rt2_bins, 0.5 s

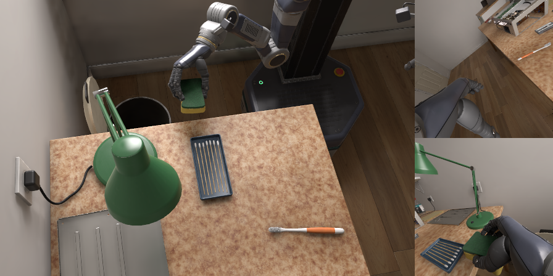R 312 -551 832, 82 -4 -57, 7 -98 17, 47, tips 15 14 125, 21 76 125, 4 76 125, -13 72 122, -27 72 109. L 468 -30 985, 0 0 -100, -100 -8 0, 96, tips 15 12 123, 21 -106 124, 4 -106 125, -13 -107 122, -28 -104 102. Camera 935 -647 1810, -44 11 -89, 17 98 3

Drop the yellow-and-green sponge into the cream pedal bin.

0 69 78 70 126 126 100 169 128 128 128 128 128 128 128 128 128 128 128 128 128 128 128 128 128 128 128 128 128 0 128 128 128 128 128 128 128 128 128 128 128 128 128 128 128
